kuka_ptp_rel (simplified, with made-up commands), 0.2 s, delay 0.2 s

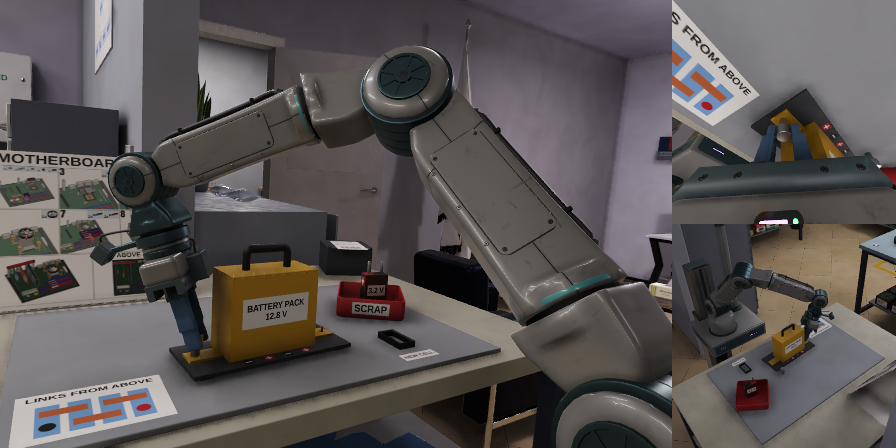R joints -4 40 41 83 -32 85 -12, 525 222 50, -15 -28 -95, 88 -47 0, 20. Torso joints 572. Base. Camera -85 383 289, 85 -52 -12, -52 -85 6

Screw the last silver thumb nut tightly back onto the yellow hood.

PTP_REL {A1 -0.09, A2 0.02, A3 -0.08, A4 -0.05, A5 -0.06, A6 0.10, A7 0.11}
GRIP(34.7)
